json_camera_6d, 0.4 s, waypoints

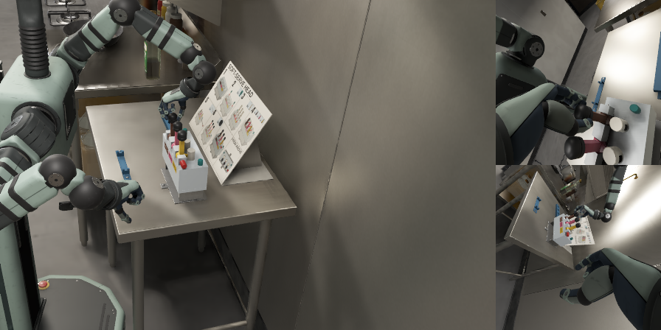R -272 105 1295, 23 68 69, 26 -73 63, 28, tips 13 11 104, 13 67 106, 5 37 62, -8 34 55. L -238 -154 1747, -10 82 56, 98 19 -11, 23, tips 12 -22 104, 20 -56 106, 5 -58 105, -9 -36 47. Base. Camera 1954, 10 -82 -56
{"right": {"position": [-0.272, 0.105, 1.295], "rotation": [-0.938, -0.035, 0.346, 0.261, -0.728, 0.634], "gripper": 0.028, "thumb": [0.013, 0.011, 0.104], "index": [0.013, 0.067, 0.106], "middle": [0.005, 0.037, 0.062], "ring": [-0.008, 0.034, 0.055]}, "left": {"position": [-0.238, -0.154, 1.747], "rotation": [0.194, -0.535, 0.822, 0.976, 0.190, -0.107], "gripper": 0.023, "thumb": [0.012, -0.022, 0.104], "index": [0.020, -0.056, 0.106], "middle": [0.005, -0.058, 0.105], "ring": [-0.009, -0.036, 0.047]}, "base": [0.000, 0.000, 0.000]}

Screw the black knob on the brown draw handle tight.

{"right": {"position": [-0.272, 0.106, 1.295], "rotation": [-0.938, -0.035, 0.346, 0.261, -0.729, 0.633], "gripper": 0.029, "thumb": [0.012, 0.011, 0.104], "index": [0.013, 0.067, 0.105], "middle": [0.005, 0.037, 0.061], "ring": [-0.008, 0.034, 0.055]}, "left": {"position": [-0.238, -0.156, 1.745], "rotation": [0.186, -0.537, 0.823, 0.978, 0.186, -0.099], "gripper": 0.026, "thumb": [0.012, -0.020, 0.105], "index": [0.019, -0.058, 0.106], "middle": [0.005, -0.059, 0.105], "ring": [-0.009, -0.036, 0.047]}, "base": [0.000, 0.000, 0.000]}
